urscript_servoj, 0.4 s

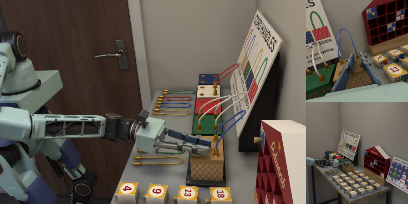R joints 73 100 62 109 -29 -52 114, 692 -180 112, 98 -16 -12, -16 -99 -1, 21. Torso joints 413. Base. Camera 726 -816 584, -22 86 -45, 98 19 -11
servoj([1.2736, 1.7475, 1.0802, 1.9036, -0.5075, -0.9143, 1.9884])
rq_move(217)
set_torso([0.413])
set_base([0.000, 0.000, 0.0000])

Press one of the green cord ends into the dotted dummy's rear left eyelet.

servoj([1.2014, 1.4451, 1.1625, 2.1844, 0.2609, -1.1800, 1.7273])
set_base([0.000, 0.000, 0.0001])
